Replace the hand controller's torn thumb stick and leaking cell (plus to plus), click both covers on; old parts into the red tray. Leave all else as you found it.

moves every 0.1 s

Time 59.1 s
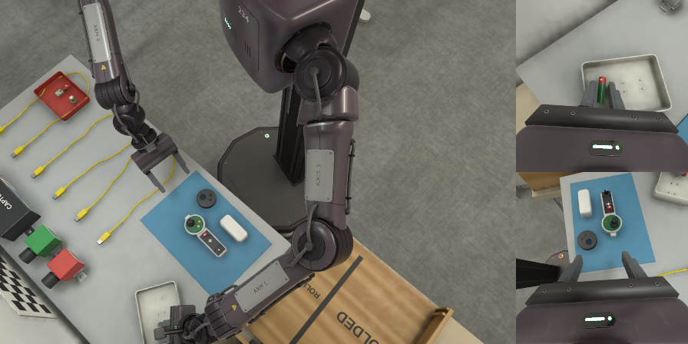C568 R447774353542577452424500434073e407682452 L440792256436576497496500600023e533689294

hold
hold
hold
hold
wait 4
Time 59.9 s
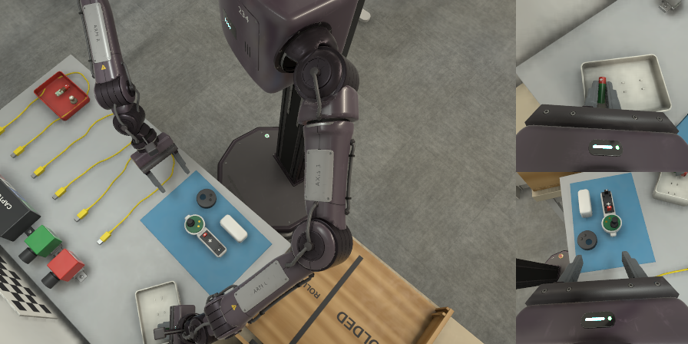C568 R447774353542577452424500435073e407682452 L440792256436576497496500600013e533690294

hold
L501498502
hold
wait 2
L501493501
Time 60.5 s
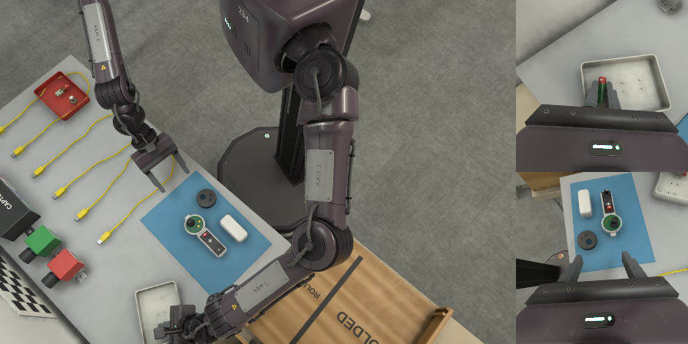C568 R447774353542577452424500435073e407682452 L440792256436576497496500600013e534689294

L501487502
L503478505500501500500
L505471510500504500500
L511470519500508500500
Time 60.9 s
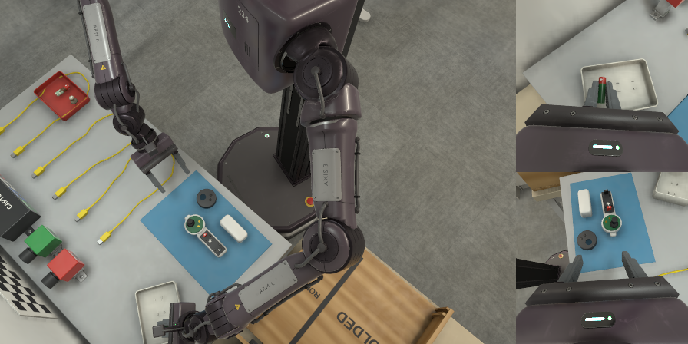C568 R447774353542577452424500434073e407682452 L441783258436576499498500600013e539684292

L516474528500512500500
L521482535500515500500
L524490541500517500500
L525495543500518500500
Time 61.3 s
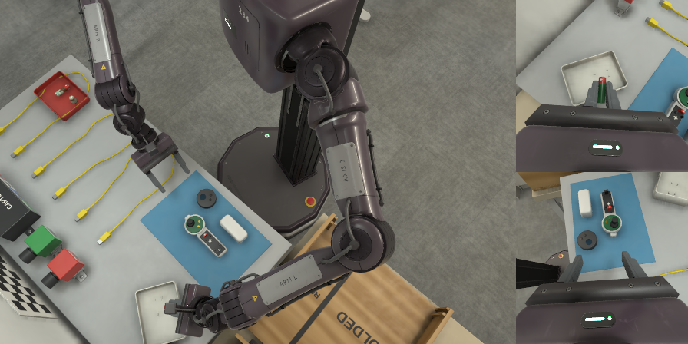C568 R447774353542577452424500435073e407682452 L450775272437577512520501598013e550677291

L525498543501518500500
L525499543501518500500
L525500544500518500500
L525501543500518500500
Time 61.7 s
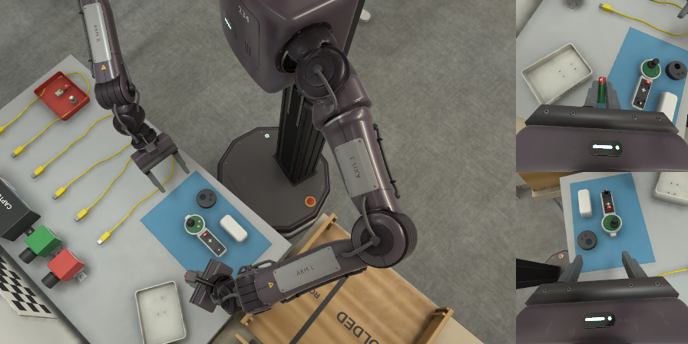C568 R447774353542577452424500435073e407682452 L462775290443577529546500589013e558673293

L525502542500518500500
L523507539500516500500
L521512535501514500500
L514513525501511500500
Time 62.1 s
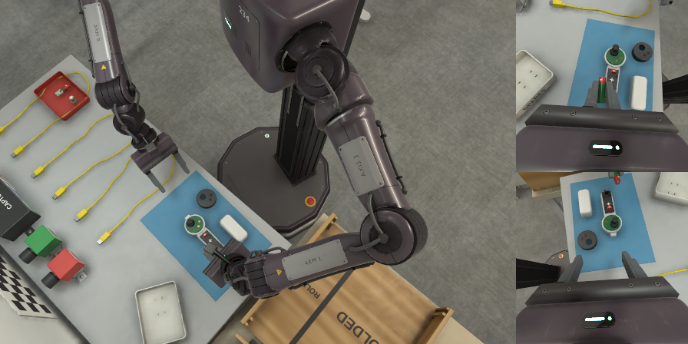C568 R447774353542577452424500434073e407682452 L471777305451577541564500577013e561672294

L508510515500507500500
L505506508
hold
hold
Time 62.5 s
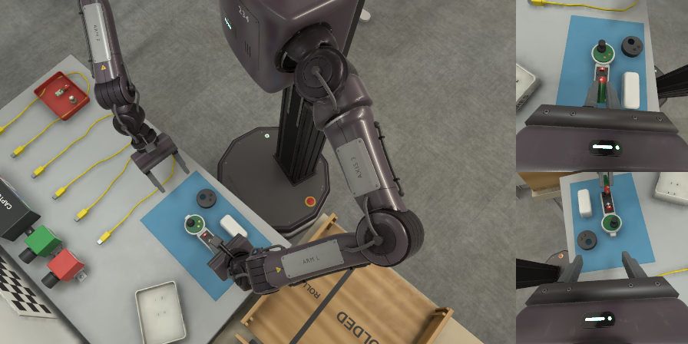C568 R447774353542577452424500434073e407682452 L475781311454576546571500571013e560674293

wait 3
L499499501
hold
L500499501
hold
hold
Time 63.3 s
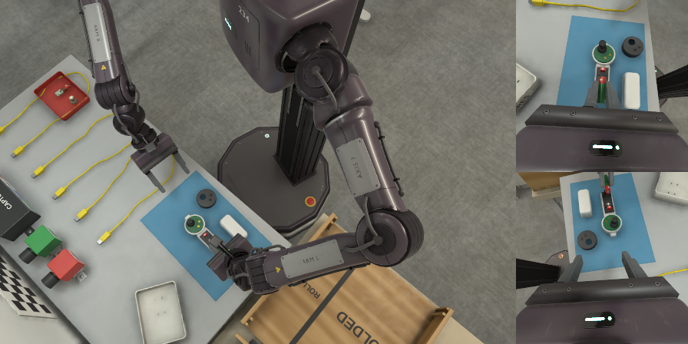C568 R447774353542577452424500435073e407682452 L474781311454576546571500571013e560674293

L499500503
L497501505
L494502508
L492502509
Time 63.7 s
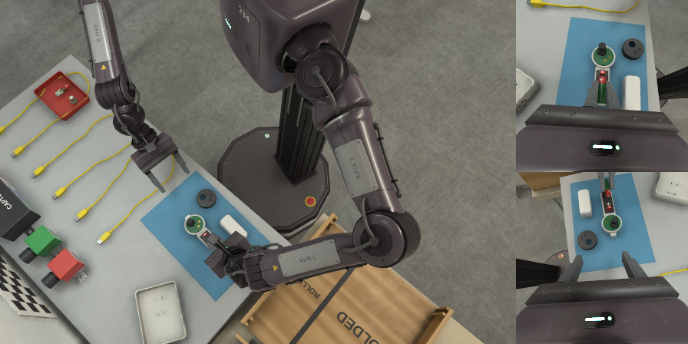C568 R447774353542577452424500435073e407682452 L472782313454576546571500571013e558674293

L493501508
L496501506e491501497
L499503504
L499505502
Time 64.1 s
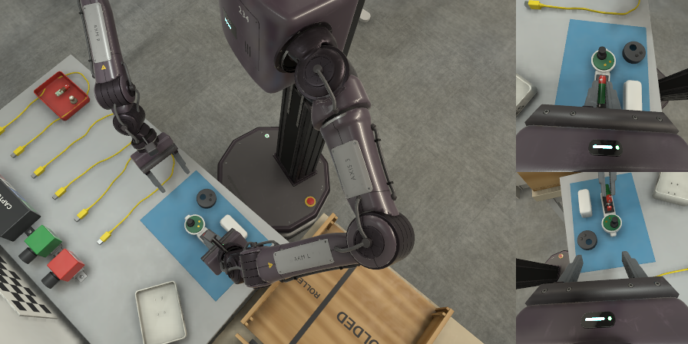C568 R447774353542577452424500435073e407682452 L470784315454576546571500571013e556675292

L501509501
L501510501
L500510502
L500510502
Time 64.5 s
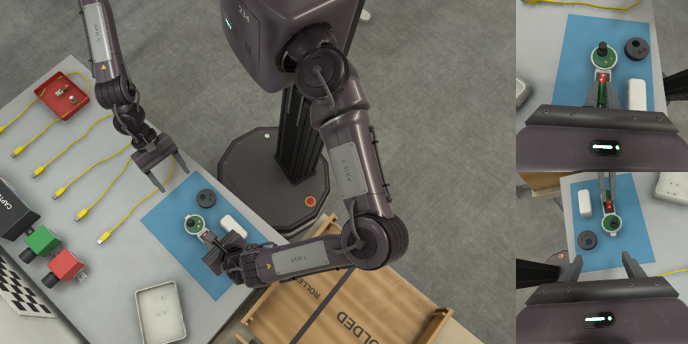C568 R447774353542577452424500435073e407682452 L470787315454576546571500571013e554677292

L501510502
L500510502
L500511502
hold
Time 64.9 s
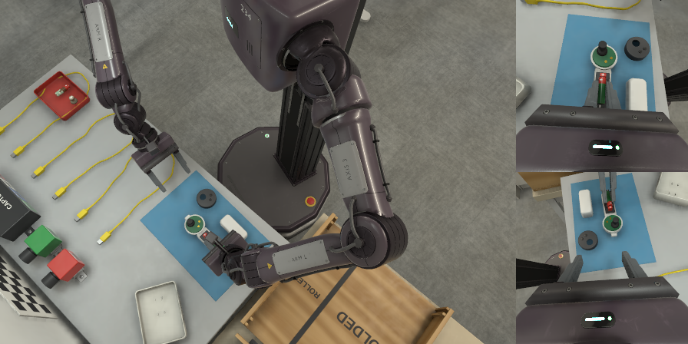C568 R447773353542577452424500434073e407682451 L470788315453575546571501571013e553678292

L501508502
L501504501
L502499501
L502495501
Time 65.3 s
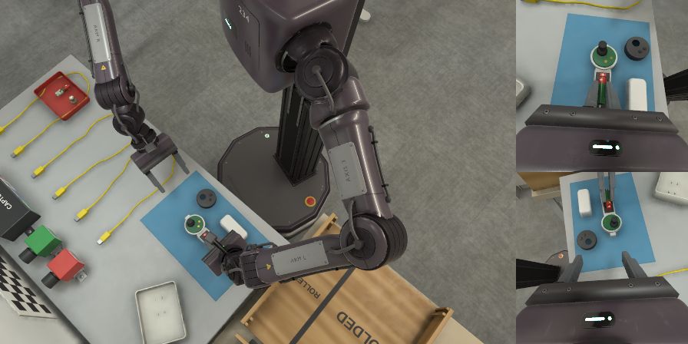C568 R446774353542577452424501435073e407682452 L470788315454576546571500571013e553678292

L502493501
L501492502
hold
hold
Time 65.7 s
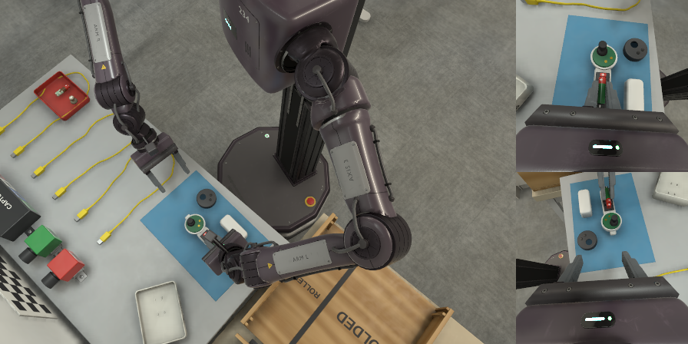C568 R447773353542577452424500435073e407682452 L471786315454576545571500571013e555676292

hold
hold
R508502500500499500500 L500500501
R517506499500498500500
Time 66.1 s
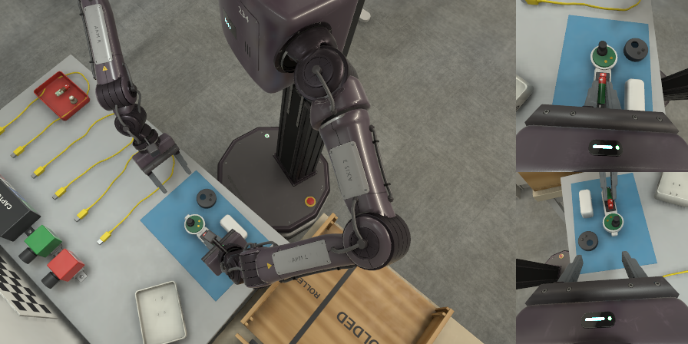C568 R449774352543577452425501434073e407682451 L470786315454576546571500571013e555676292

R527512498500496500500 L501502501
R532516498499496500500 L501503501
R527515498499497500500 L501503501
R517511500500498501500 L500502501500500500512
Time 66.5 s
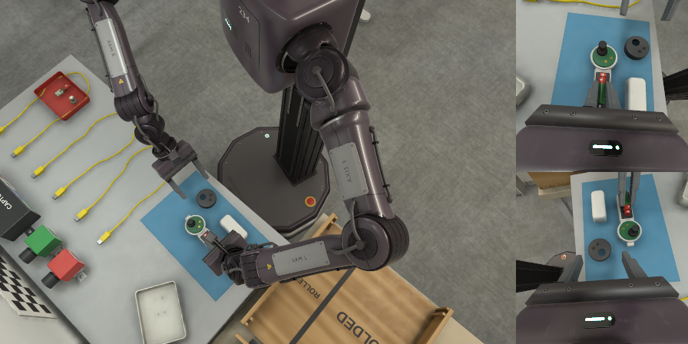C568 R460781351545577454429500430073e410688445 L471788314454576546571500571013e554677292

R508506501
R503501501500499500500
L500499502499500500500
hold
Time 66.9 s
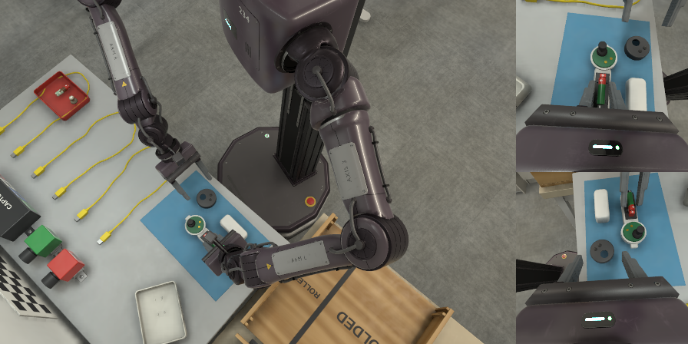C568 R462782351546577455430500429073e411689444 L470788315454576545571500571025e554677292

hold
hold
L501500501
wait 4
L501498501
L503495499
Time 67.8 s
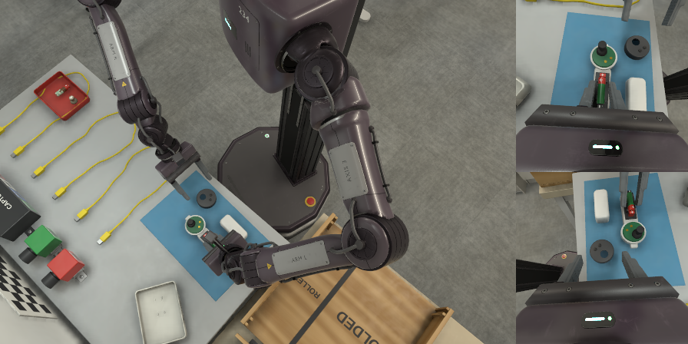C568 R462782351546577455430500429073e411689444 L471787314454577545571500571025e554677292

L505491497
L509485494
L514481493500500500531
L521481499
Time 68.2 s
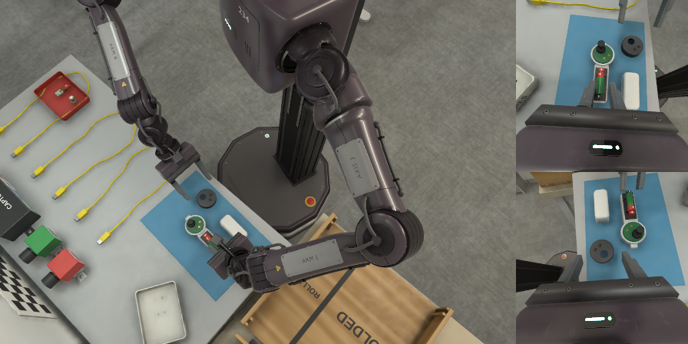C568 R462782351546577455430500429073e411689444 L476781311454577545570500571025e559673293

L525485507
L528494515
L529503520
L522508518500501500500
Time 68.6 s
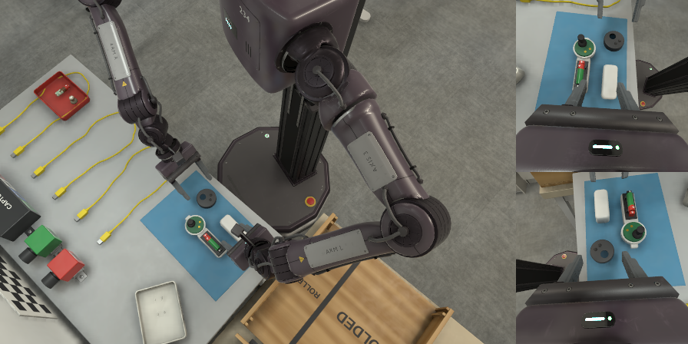C568 R462782351546577455430500429073e411689444 L488780317454577545571500571056e569668296

L514509512
L506505506
hold
hold
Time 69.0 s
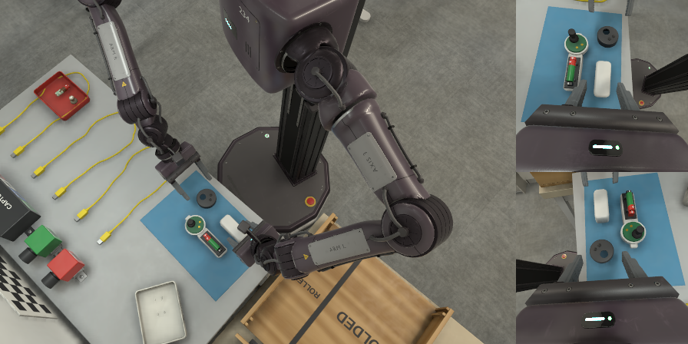C568 R462782351546577455430500429073e411689444 L490782319455577545571500570056e569668297

hold
R503503500
R505507498
R508511496
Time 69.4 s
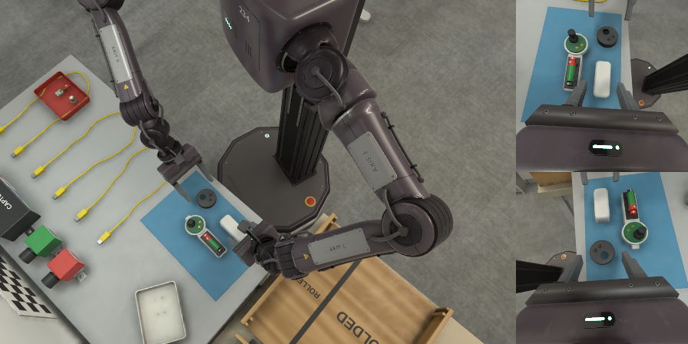C568 R463784349546577455430500429073e411690443 L490782319455577545571500570056e569668297

R510514493499501500500
R509515493
R509513494
R506509496
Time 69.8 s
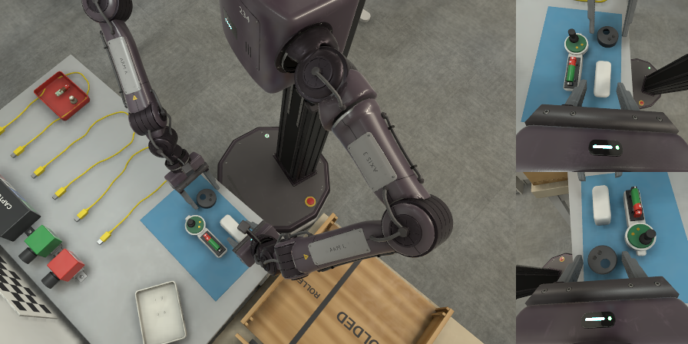C568 R467790346545576454429500430073e415695438 L490782319455577545571500570056e569668297

R504505499
hold
R500500501
R500500501500500500460
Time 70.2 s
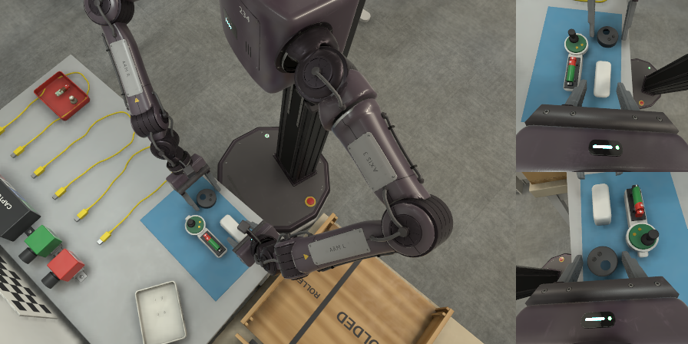C568 R467791345545576454429500430073e416696437 L490782319455577545571500570056e569668297

R501499501500500500460
R501499501500500500460
hold
R500499502500500500460
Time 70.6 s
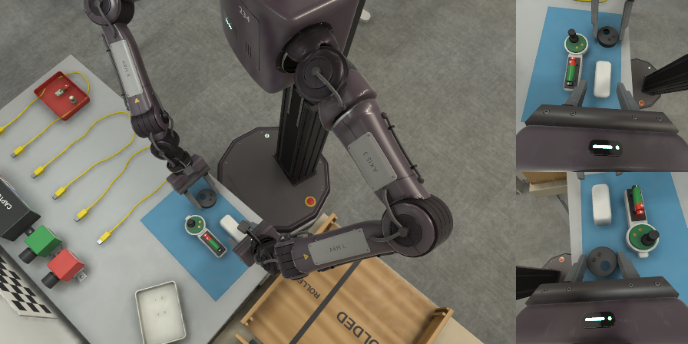C568 R468791345545576454429500430057e416696437 L490782319455577546571500570056e569668297

R500499502500500500490
R500499501500500500490
R500499501500500500490
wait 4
R500495502
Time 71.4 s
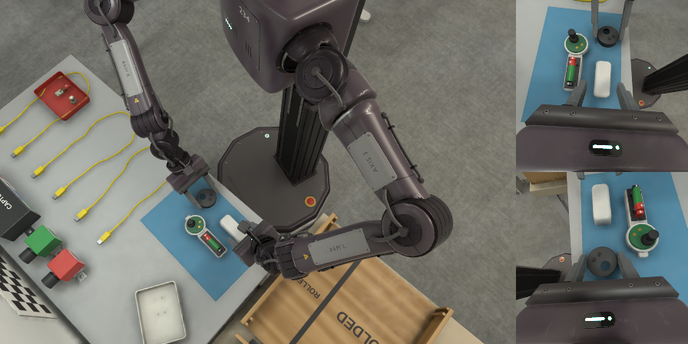C568 R468791345545577454429500430057e416696437 L490782319455577546571500570056e569668297

R500489501
R500481499
R500475497
R497475490
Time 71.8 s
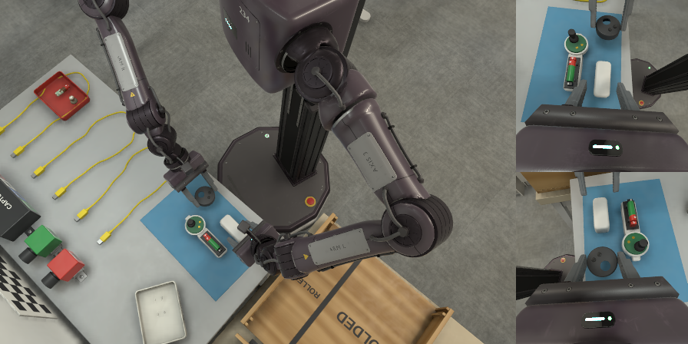C568 R467784344545577454429500430057e414692438 L490782319455577546571500570056e569668297

R495479483
R493486477
R492493472
R491498472
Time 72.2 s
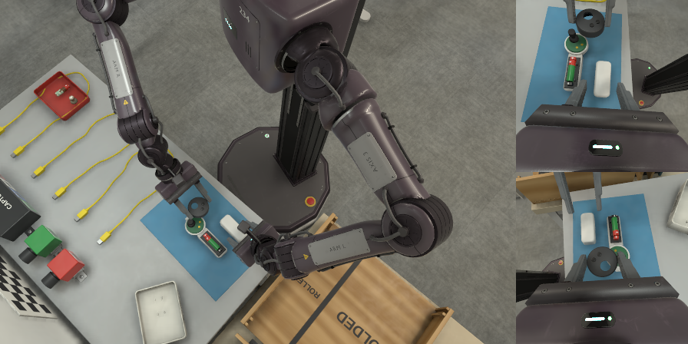C568 R464778333546577455429500430057e415689431 L490782319455577546571500570056e569668297

R492500474499500500500
R494500481
R496500489
R498499496
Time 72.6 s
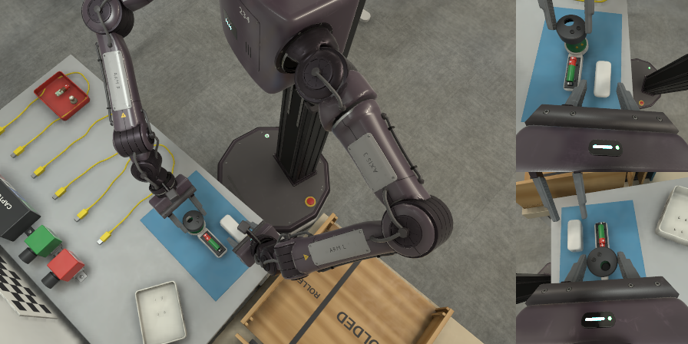C568 R461778325546576454429500430057e419689424 L490782319455577546571500570056e569668297

hold
hold
R500501501
R500502501500501500500
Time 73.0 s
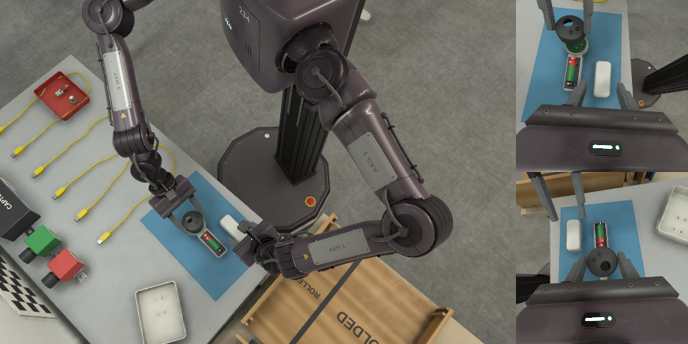C568 R460779325545576454429500430057e420689424 L490782319455577545571500570056e569668297

R501502502
R501502502
R501503502
R501504502
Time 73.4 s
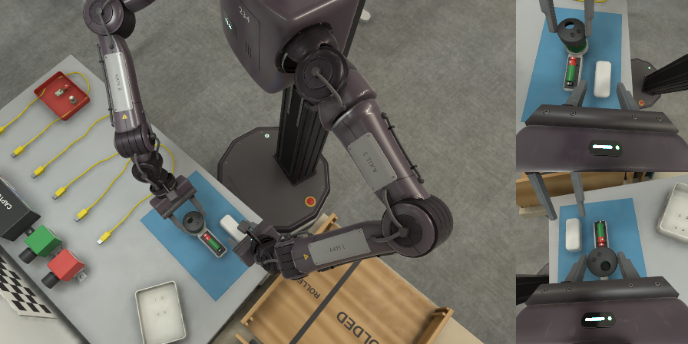C568 R461780325545576454428500430057e420690424 L490782319455577545571500570056e569668297

R500507502
R500510501
R500510501
R500509502
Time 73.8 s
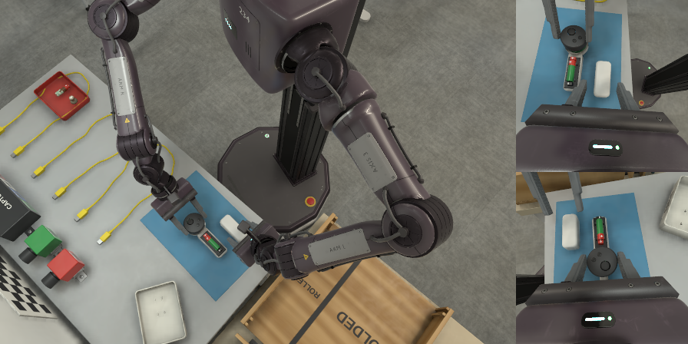C568 R461784325545576454428500430057e421692423 L490782319455577546571500570056e569668297

R501507502
R500504502
R500501501
hold
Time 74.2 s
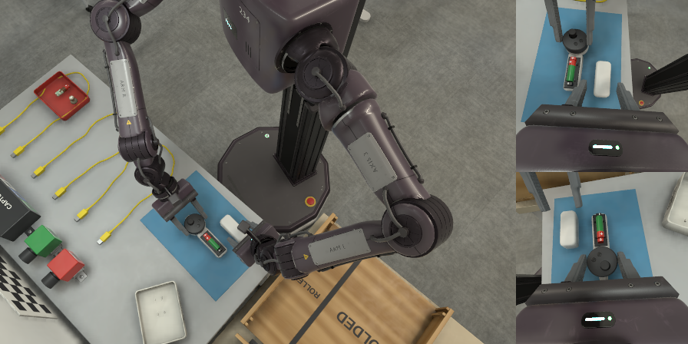C568 R461786325545576454428500430057e422693422 L490782319455577545571500570056e569668297

hold
hold
R500501501500501500500
R500503501
R501506501
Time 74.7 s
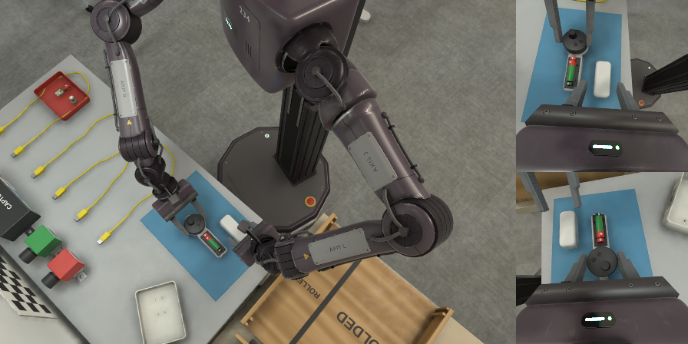C568 R461787325545576453428500431057e423694422 L490782319455577545571500570056e569668297

R501509500
R502512500
R502514500
hold
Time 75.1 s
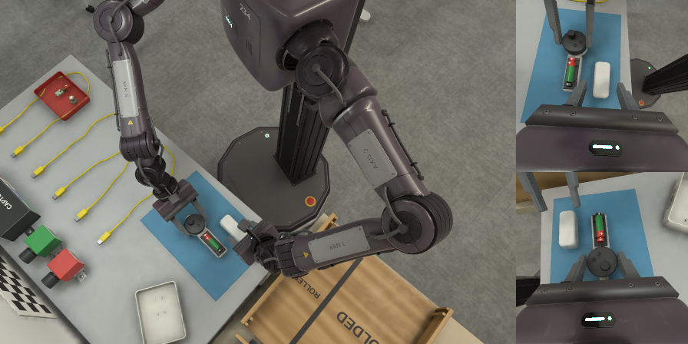C568 R461787325545575453428500431058e424694422 L490782320455577545571501570056e569668297

R501511500
R501506501
R500502501
R500497502
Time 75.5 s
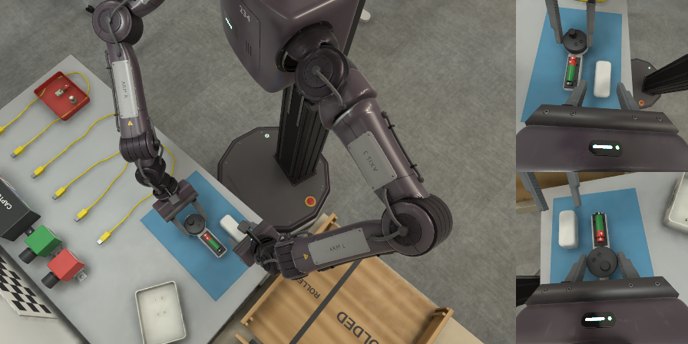C568 R461787325545576453428500431057e423694422 L490782319455577546571500570056e569668297

R500493502
R500491502
R500492503
hold
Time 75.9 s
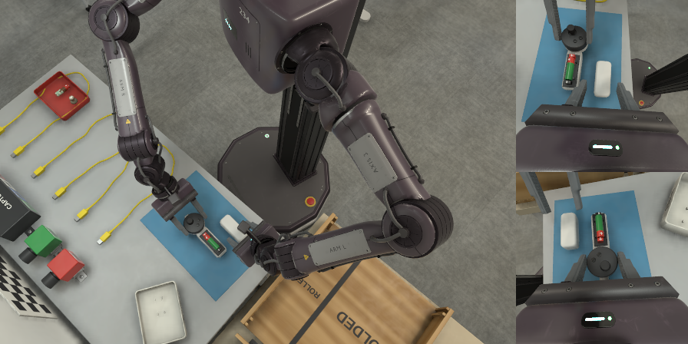C568 R461785325545577454428500431057e422693423 L490782319455577545571500570056e570668297

hold
hold
R501499501
hold
hold
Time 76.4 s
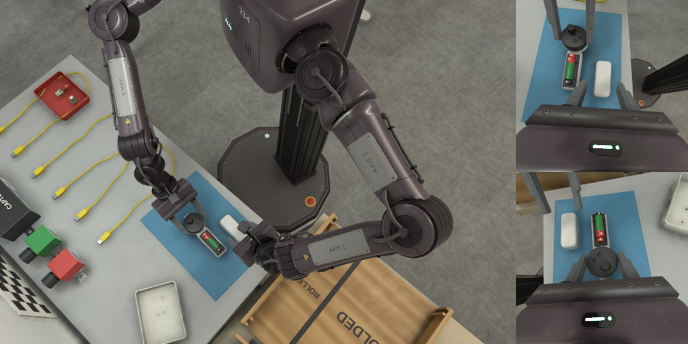C568 R461785325545576454428500431057e422692423 L490782319455577546571500570056e569668297

R500499502 L499502504
R500501501 L497506506
R500504501 L494512509
R500505501 L492515511500499500500
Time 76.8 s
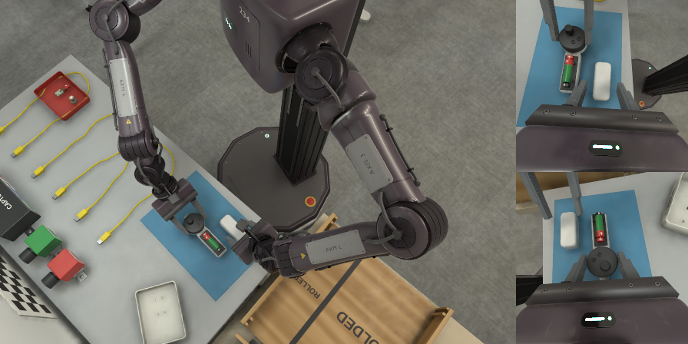C568 R461786325545576454428500431057e422693422 L489785321455577546571500570056e567670296

R500504501 L492515511
R501502502499500500518 L493513509
L494509507
L497505505
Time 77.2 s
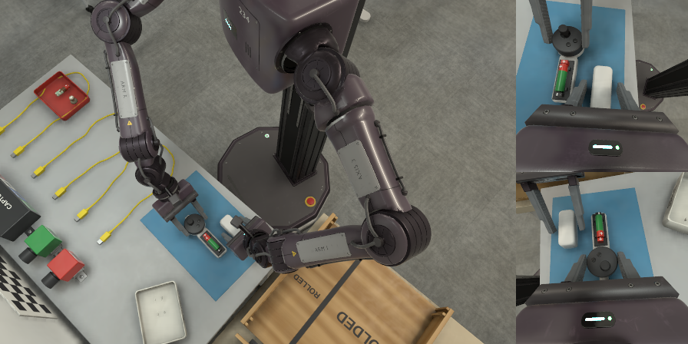C568 R461787325545576453428500431057e423694422 L485791325454577545571500571056e562675294

L499502503
hold
hold
L500499501500500500460
L500499501500500500460
